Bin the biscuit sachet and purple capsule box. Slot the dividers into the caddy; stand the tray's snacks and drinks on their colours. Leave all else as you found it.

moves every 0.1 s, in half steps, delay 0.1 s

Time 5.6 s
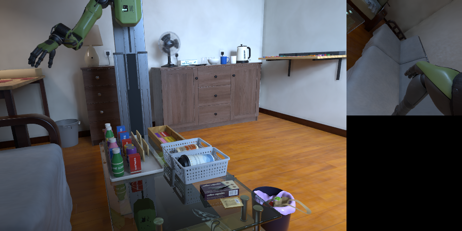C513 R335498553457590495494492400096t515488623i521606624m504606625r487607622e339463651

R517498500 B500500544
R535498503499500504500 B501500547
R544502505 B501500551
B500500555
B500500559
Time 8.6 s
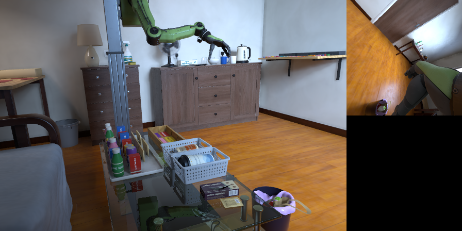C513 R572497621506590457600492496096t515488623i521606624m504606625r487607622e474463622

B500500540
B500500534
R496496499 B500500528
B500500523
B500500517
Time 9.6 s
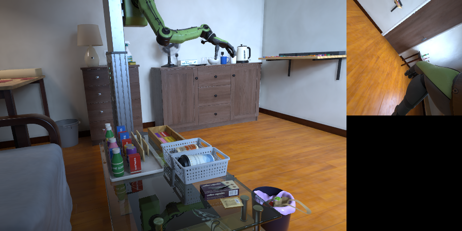C513 R584498647512590458599492512096t515488623i521606624m504606625r487607622e487463633

hold
hold
R492504514502502504500
R483510530504502508500
R472516549507504515500
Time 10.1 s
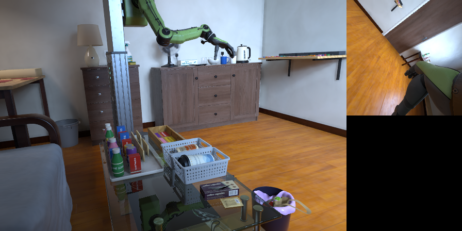C513 R582499649509591459599495511096t515488623i521606624m504606625r487607622e487464635

R460524568511506523500
R452526579513506527500
R449526584512504528500
R447528583513504529500
R447528583513506529500
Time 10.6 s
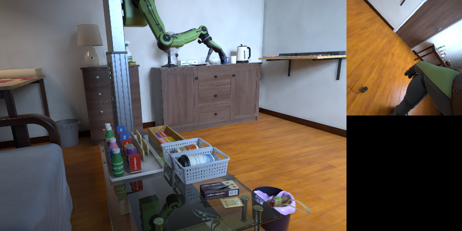C513 R569506670485594470598518507096t515488623i521606624m504606625r487607622e487471651

R448526578513504529500
R451524573511502525500
R462518556509502519500
R474512536505502514500
R489506519
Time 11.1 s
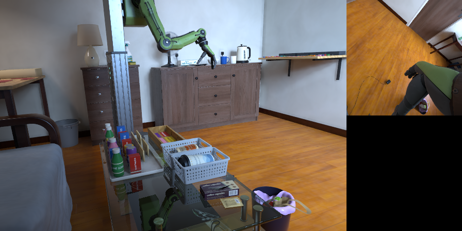C513 R556512687465591479593537507096t515488623i521606624m504606625r487607622e486473665

hold
R500500503500500500500
hold
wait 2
B496500501
B486500504
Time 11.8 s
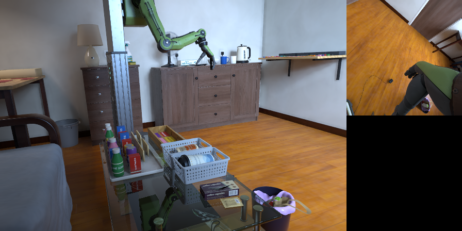C513 R556512688464591479592538507096t515488623i521606624m504606625r487607622e486473665

B472500508
B458500511
B448499513
B443499515
B442499514
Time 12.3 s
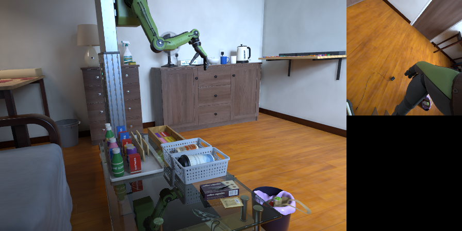C513 R541512686465591478592538510096t515488623i521606624m504606625r487607622e472473661

B446500512
B455500511
B467500510
B481500507
B494500504
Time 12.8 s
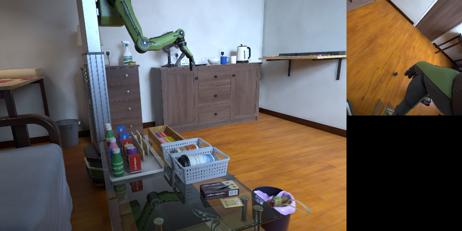C513 R516511679467591477592537515096t515488623i521606624m504606625r487607622e448473651

B501500510
B502500523
B500500537
R496498502500500500500 B499500548
B500500557
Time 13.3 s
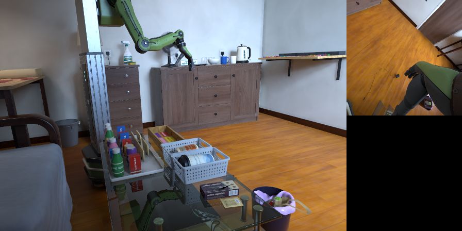C513 R516512691468591474590538522096t515488623i521606624m504606625r487607622e451473659

B500500564
R503500502 B500500570
B500500575
B500500576
B500500575
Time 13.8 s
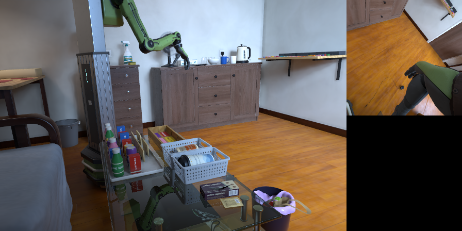C513 R510512726476591467581538545096t515488623i521606624m504606625r487607622e456473679

B500500572
B500500568
B500500560
B500500551
R498500499 B500500540
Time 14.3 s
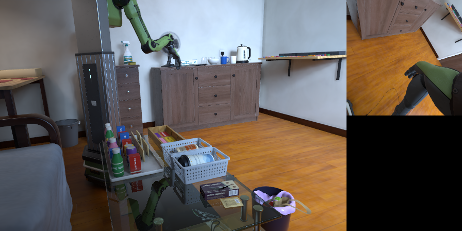C513 R495512757485591462567538564096t515488623i521606624m504606625r487607622e455473697

B500500528
R501500498 B500500515
R501500498
hold
hold
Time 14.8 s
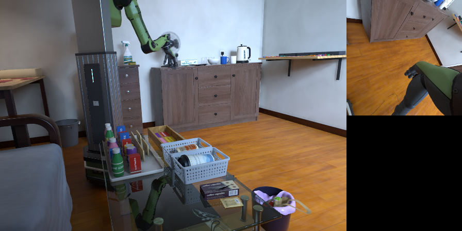C513 R490512765488591460562538568096t515488623i521606624m504606625r487607622e454473701

hold
hold
R500500500
Ri501500500r500494501
Ri502500500m501500500r500467498
Rm502500500r502439474
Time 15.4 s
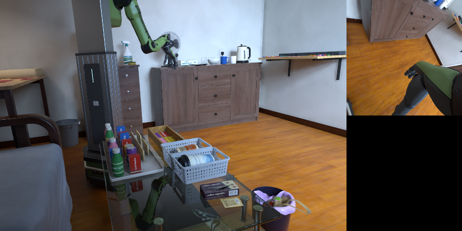C513 R490512765488591461563538568096t515488623i522605624m504606625r487595623e454473701

Ri502500500r502446453
Rr505472451
Rr502493474
Rr500498492
Rr500500495
